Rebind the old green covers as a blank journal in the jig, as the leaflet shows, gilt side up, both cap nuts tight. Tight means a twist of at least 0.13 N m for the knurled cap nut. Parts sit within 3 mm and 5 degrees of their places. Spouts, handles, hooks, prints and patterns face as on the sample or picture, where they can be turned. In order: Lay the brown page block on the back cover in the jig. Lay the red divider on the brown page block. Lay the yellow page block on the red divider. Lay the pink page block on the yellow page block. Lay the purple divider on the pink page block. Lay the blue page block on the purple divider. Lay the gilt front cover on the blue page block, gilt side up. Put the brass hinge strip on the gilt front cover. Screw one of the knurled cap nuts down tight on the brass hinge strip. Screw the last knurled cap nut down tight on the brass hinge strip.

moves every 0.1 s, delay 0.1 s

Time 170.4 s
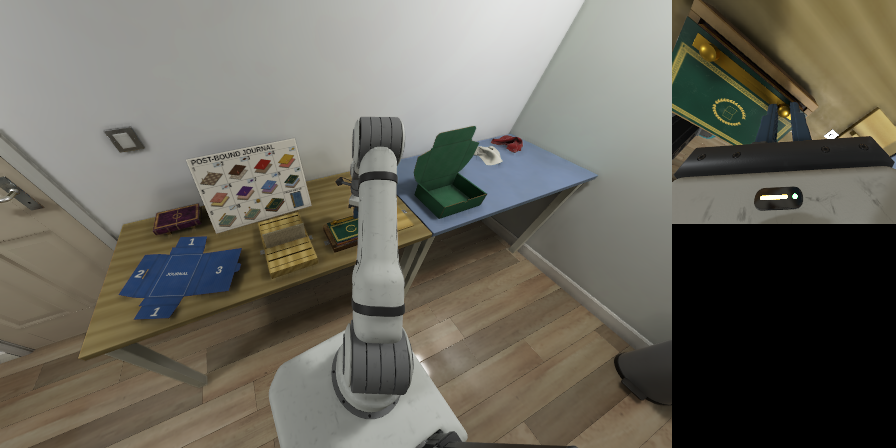C547 R522673427500600500557500582016e521554357

R500499499500559500500
R500499499500549500500
R500499499500535500500
R500499499500519500500
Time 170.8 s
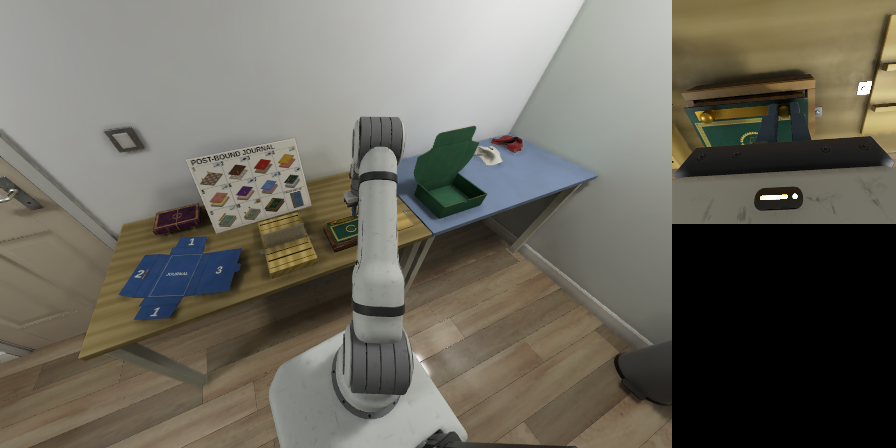C547 R522673427500600500595500530015e521554357

R500499499500507500500
hold
hold
R500499499499501500510
R500499499499501500509
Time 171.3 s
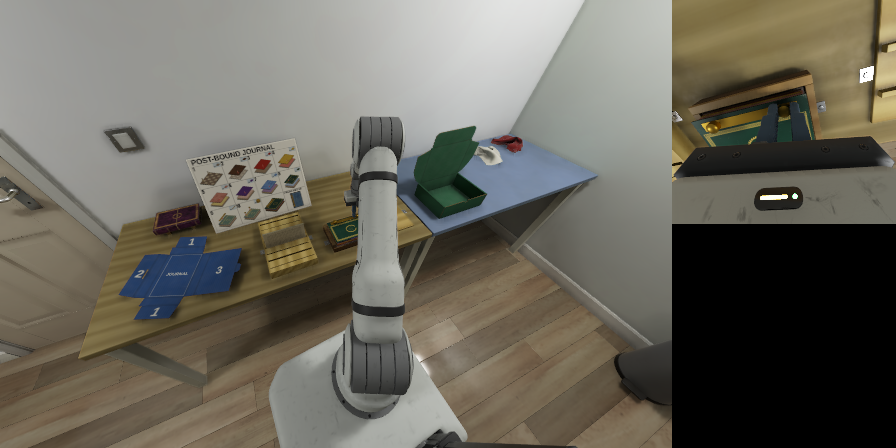C547 R522673427500600500598500520015e521554357

R500499499500500500500
hold
hold
hold
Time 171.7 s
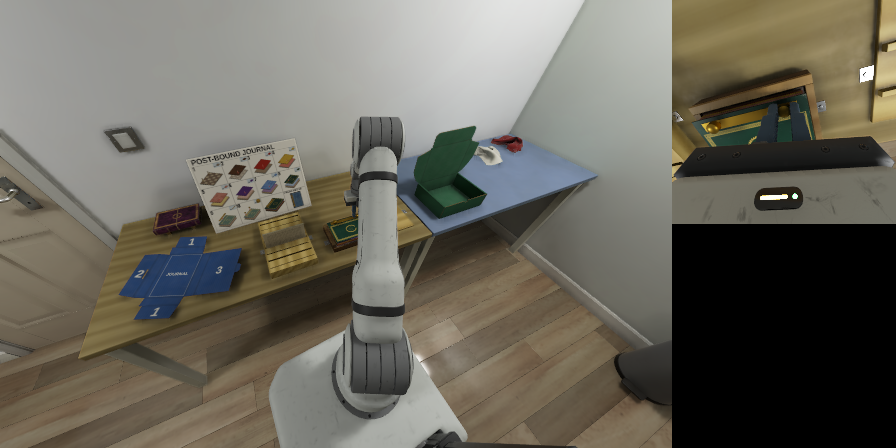C547 R522673427500600500598500520015e521554357

hold
hold
R500500500500494500500
R500500500500483500500
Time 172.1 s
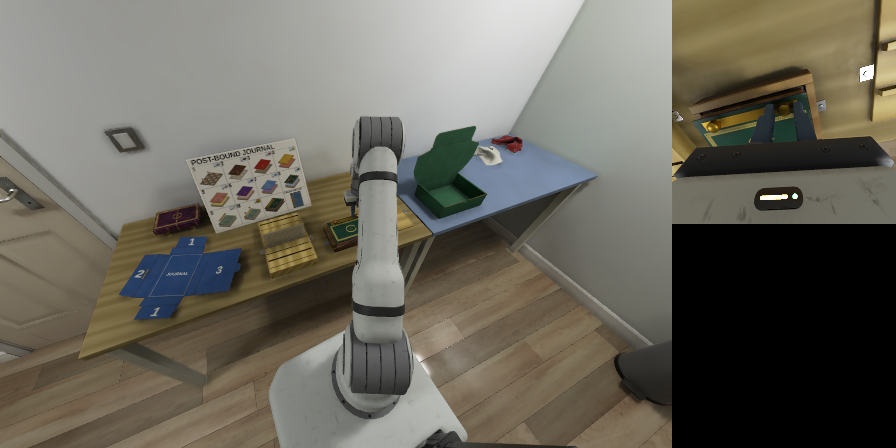C547 R522673427500600500598500520024e521554357

R500500500500469500500
R500500500500456500500
R500500500500448500500
R500500500500445500500
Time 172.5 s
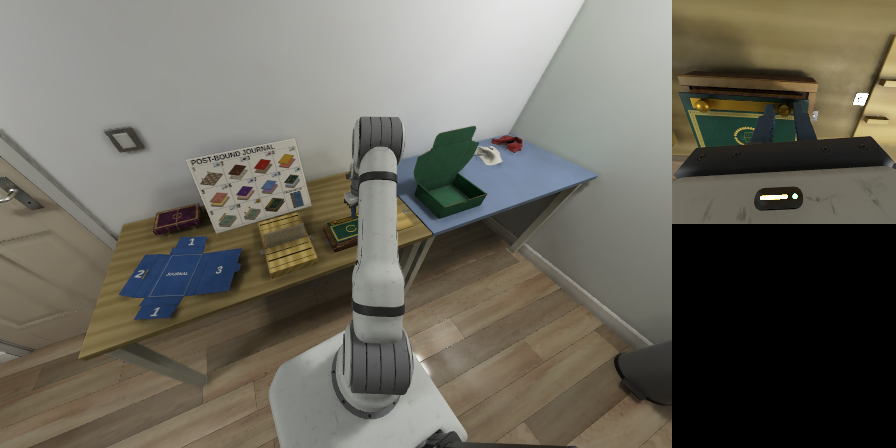C547 R522673427500600500575500566024e521554357

R500499500500444500500
R500499500500445500500
R500500500500445500500
R500500499500445500500
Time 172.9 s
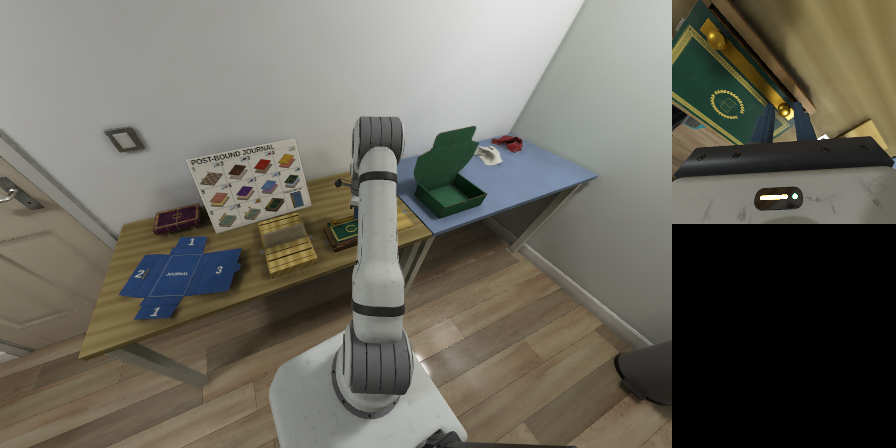C547 R522673427500600500503500600024e520554357

R500500499500444500500
R500499500500444500500
R500500500500445500500
R500500500500445500500
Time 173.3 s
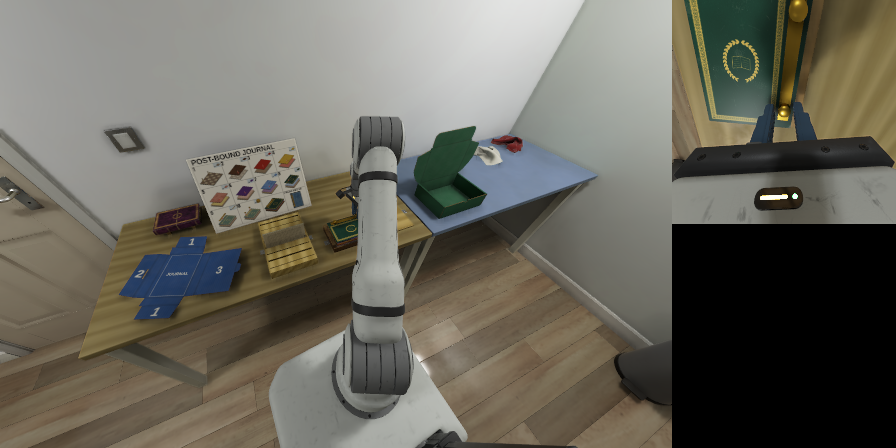C547 R522673427500600500429500570024e520554357

R500500499500451500500
R500499499500462500500
R500500500500475500476
R500500500
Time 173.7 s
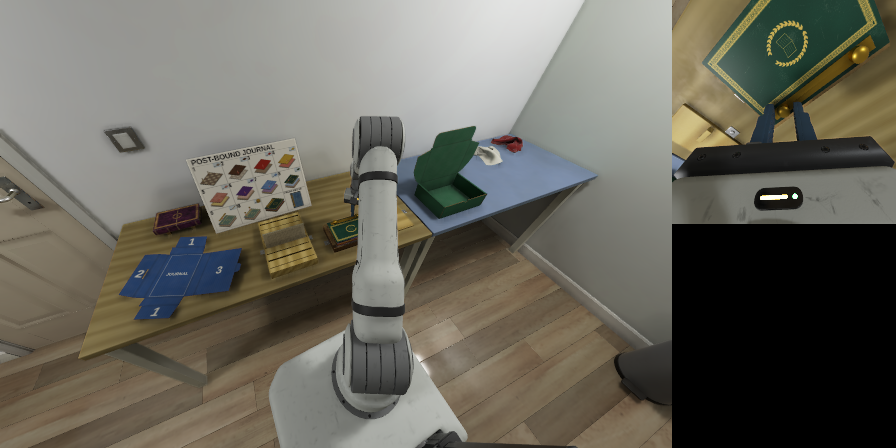C547 R522673427500600501401500514024e521554357

hold
R501499500500500500500
hold
hold
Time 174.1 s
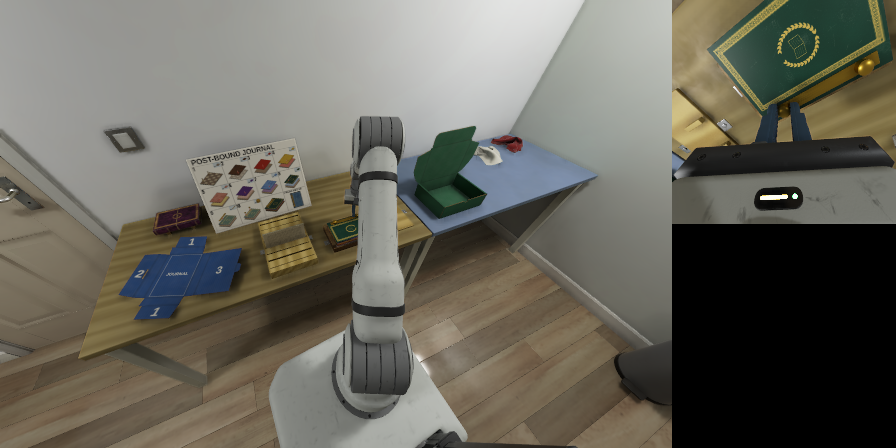C547 R522673427500600500400500508016e521554357

R500499500500506500500
R500499500500515500500
R499499500500527500500
R499499499500540500500
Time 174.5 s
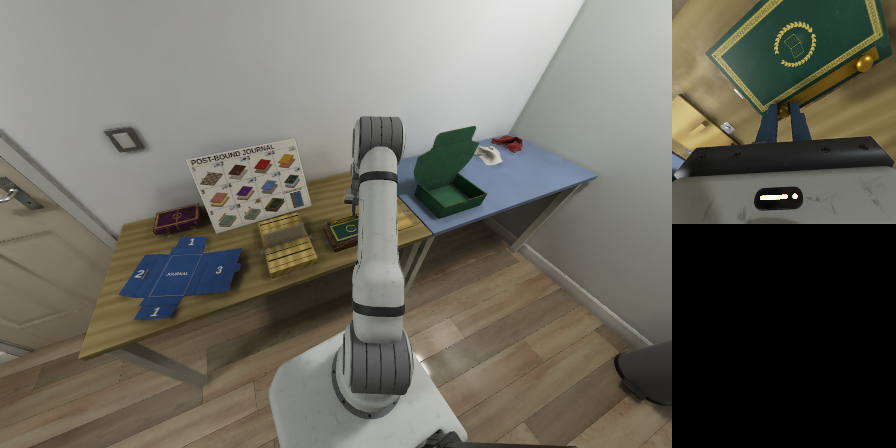C547 R522673427500600500403500523015e521554357

R499499499500547500500
R499499499500549500500
R500500500499550500500
R500500500499550501500
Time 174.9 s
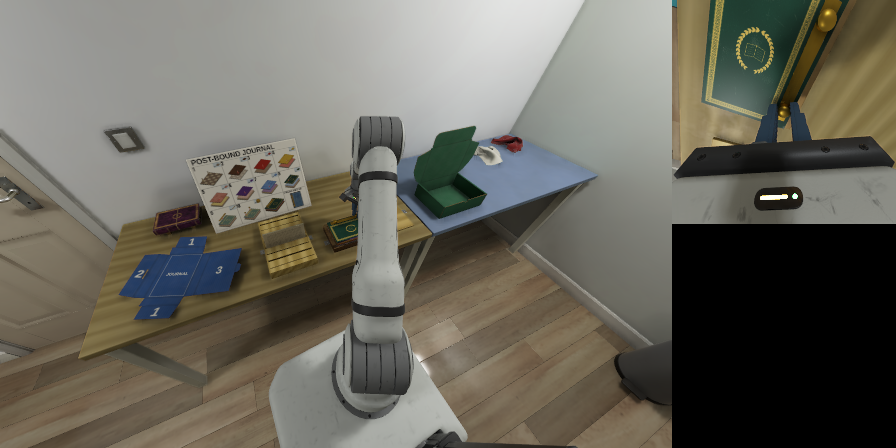C547 R522673427501600500438500579015e520554357

R500499499500550501500
R500499499500550500500
R500499499500545500500
R500500499500535500500
